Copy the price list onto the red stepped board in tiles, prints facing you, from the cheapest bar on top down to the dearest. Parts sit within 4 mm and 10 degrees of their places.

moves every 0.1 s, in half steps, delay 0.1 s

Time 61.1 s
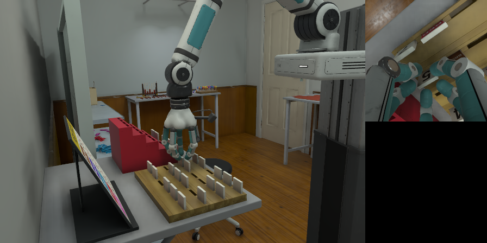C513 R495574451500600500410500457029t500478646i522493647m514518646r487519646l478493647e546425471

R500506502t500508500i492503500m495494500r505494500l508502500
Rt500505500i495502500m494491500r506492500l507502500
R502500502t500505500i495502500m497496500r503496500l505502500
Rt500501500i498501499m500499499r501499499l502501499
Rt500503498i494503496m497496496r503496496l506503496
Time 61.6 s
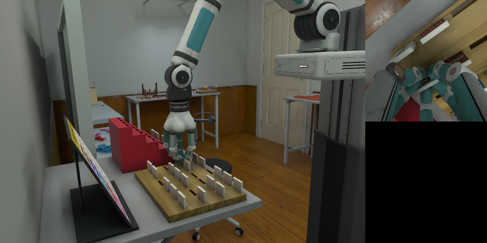C513 R495576451500600500410500457015t500486647i515494647m509514647r491514647l485494647e545426471

Rt500505497i490504494m494492494r505491494l510505494
R502496502t500506496i489505493m493490493r507490493l511505493
R504488503t500505497
R504476503t500499500i499502499m500498499r501497499l501502499
R502458502t500498501
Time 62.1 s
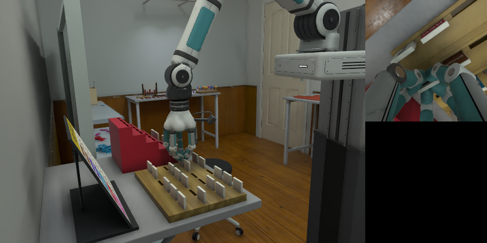C513 R495574452500600500410500457011t500489644i512494645m508512645r493512645l488494645e546425471

R499440504498500500500
R489426521496500499500m499497499
R476426543494500499500
R461444567492500499500
R450468584490500497500
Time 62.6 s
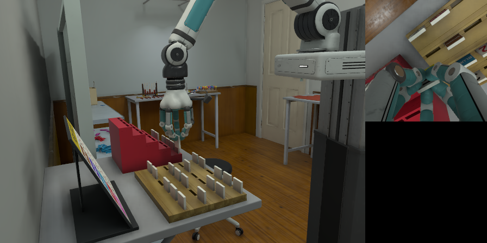C513 R491558457500600497410499457013t500487645i512494645m508513646r492513646l488494645e551416476

R446486590492500497500
R450498584494500499500
R460510569494500499500
R471516553496500499500
R486518528498500500500
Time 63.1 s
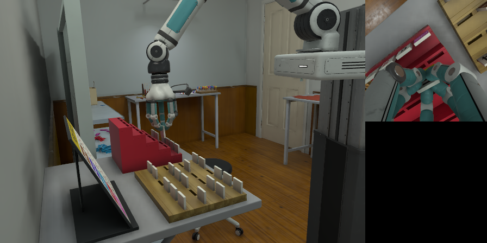C513 R477558479503599490410498457013t500487645i512494645m508513646r492513646l488494645e545420491

R497516510
R502510502
hold
hold
hold
hold
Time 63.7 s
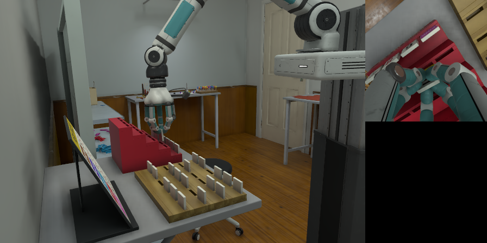C513 R477560480503599490410498457013t500487645i512494645m508513646r492513646l488494645e543422492

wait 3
R502504502
R499508504
R499510508
R499508510
R499508510
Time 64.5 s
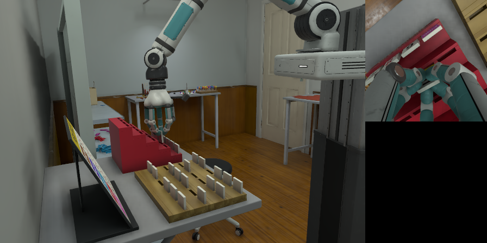C513 R476562481503599490410498457013t500487645i512494645m508513646r492513646l488494645e543423492

R499508508
R502508500506500503500
R505508495511500506500
R507506491513500506500
R507504493511500506500
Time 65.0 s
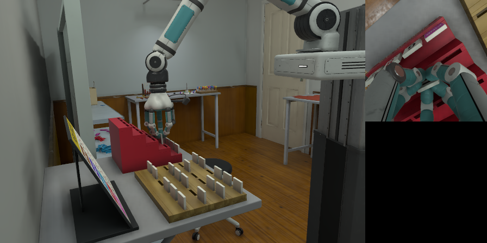C513 R477565481500600496410498456013t500487645i512494645m508513646r492513646l488494645e542424490

R504502497507500505500
hold
hold
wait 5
Rr501497498
R504500503t500498500i501502500m501499499r499499499l499502500
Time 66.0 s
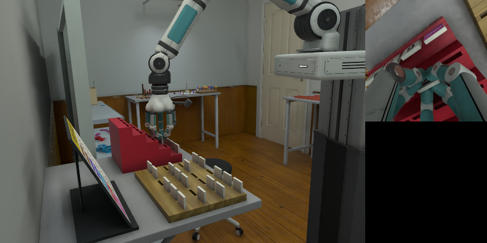C513 R477566480498600499410498456013t500487645i512494645m508513646r492513646l488494645e542424488

Rt500493501i506500501m503503500r496503500l494500501
R504498503t500491501i509499501m505505501r495505501l491499501
Rt500493501i509499501m505505501r495505501l491499501
R503494504m503503501
R503486504i502500501l498500501
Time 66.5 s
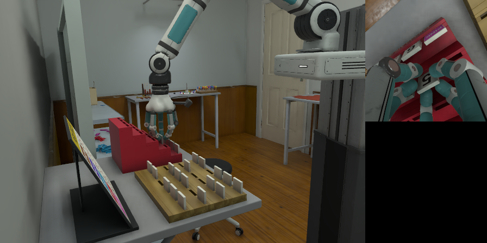C513 R477566480498600499410498456028t500478646i521493646m513518646r488518646l480493646e543424489

R502476502
R502462498
R510454489
R525468463
R541492435500500498500
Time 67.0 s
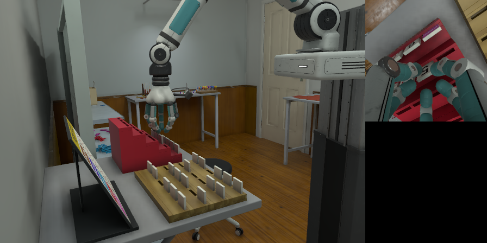C513 R478557479498600499410498456029t500478646i522493647m513518647r487519647l478493647e546419488

R547510420
R549518418
R551520420
R549520422500500498500
R546522426
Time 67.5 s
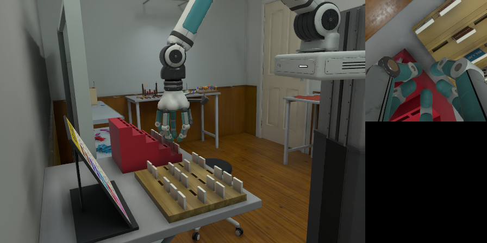C513 R492562455499600500410499457029t500478646i522493647m513518647r487519647l479493647e551417475

R544526431
R537528447
R525528461
R515522482
R505518495
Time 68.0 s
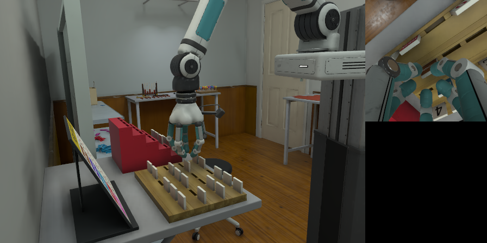C513 R500569442500600501410500456029t500478646i522493647m513518647r487519647l479493647e551420467

hold
R502500502
hold
hold
R502506502
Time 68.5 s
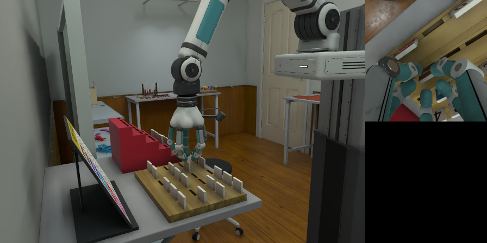C513 R500571441499600500410500456029t500478646i522493647m513518647r487519647l479493647e550422466

R502514502
R502520502
R502518502t500501500i497500499m499499500r501499500l503501499
R502512502t500505500i494502499m497496500r503496500l506502499
R500506502t500508500i491503500m495493500r505493500l505502500
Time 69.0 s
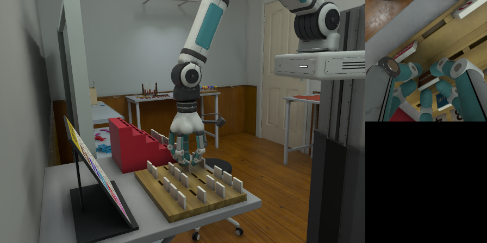C513 R500575441500600500410500456028t500478646i520493647m513518647r487518647l480494647e549425465

R500502500t500506500i496501500m497496500l504501500
Rt500505500i495502500m497495500r503495500l505501500
Rt500504500i496502499m500500499r500500499l505502499
Rt500500499i497502498m498497498r502497498l502502498
Rt500502498i494503496m496493496r505493496l505503496
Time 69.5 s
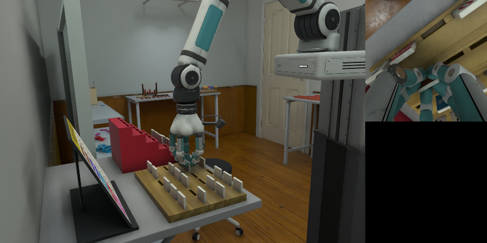C513 R500576441500600500410500456015t500487646i514495647m509514647r490514647l486494647e548426464

R502496502t500505496i490504493m493489493r508489493l509504494
R502488502t500506497i489505494m493489493r508488493l510505494
R502478502t500503499i494504496m496493496r504493496l506504497
R502460502t500499501i498503499m499497499r501496498l501503499
R499446508498500498500
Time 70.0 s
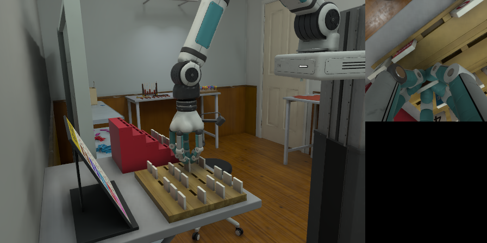C513 R500573441499600500410500456010t500489645i512494646m508512646r493512646l488494645e549424465

R484442532496500497500
R466448558494500497500m498496498r502496498l502503499
R455460579492502497500
R450468584492502499500
R450474584492500499500
